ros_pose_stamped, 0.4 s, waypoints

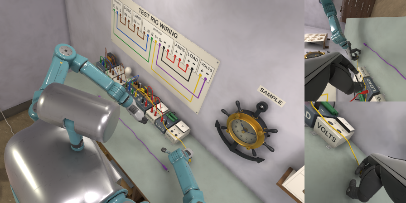R 578 -124 -2, 6 0 -100, 100 1 6, 10, tips 18 29 106, 18 64 108, 7 43 74. L 490 141 154, 56 0 -83, -1 100 0, 16, tips 15 -25 124, 15 -68 125, 6 -44 74. Base. Camera -79 -393 1136, 52 44 -73, 75 -65 13
right_pose: {position: {x: 0.5783, y: -0.1242, z: -0.0025}, orientation: {x: 0.704, y: 0.709, z: 0.022, w: 0.020}}
right_gripper: {position: 0.0097}
right_thumb: {thumb_x: 0.0178, thumb_y: 0.0293, thumb_z: 0.1061}
right_index: {index_x: 0.0175, index_y: 0.0645, index_z: 0.1079}
right_middle: {middle_x: 0.0066, middle_y: 0.0434, middle_z: 0.0737}
left_pose: {position: {x: 0.4905, y: 0.1408, z: 0.1542}, orientation: {x: -0.004, y: 0.956, z: 0.001, w: 0.293}}
left_gripper: {position: 0.0157}
left_thumb: {thumb_x: 0.0150, thumb_y: -0.0251, thumb_z: 0.1245}
left_index: {index_x: 0.0152, index_y: -0.0679, index_z: 0.1252}
left_middle: {middle_x: 0.0063, middle_y: -0.0438, middle_z: 0.0741}
base: {forward: 0.0000, left: 0.0000, turn_left: 0.000}

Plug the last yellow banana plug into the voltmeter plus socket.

right_pose: {position: {x: 0.5894, y: -0.1296, z: 0.0195}, orientation: {x: 0.728, y: 0.685, z: 0.021, w: 0.021}}
right_gripper: {position: 0.0098}
right_thumb: {thumb_x: 0.0179, thumb_y: 0.0290, thumb_z: 0.1061}
right_index: {index_x: 0.0179, index_y: 0.0645, index_z: 0.1073}
right_middle: {middle_x: 0.0066, middle_y: 0.0434, middle_z: 0.0738}
left_gripper: {position: 0.0159}
left_thumb: {thumb_x: 0.0152, thumb_y: -0.0256, thumb_z: 0.1244}
left_index: {index_x: 0.0150, index_y: -0.0682, index_z: 0.1252}
left_middle: {middle_x: 0.0060, middle_y: -0.0432, middle_z: 0.0744}
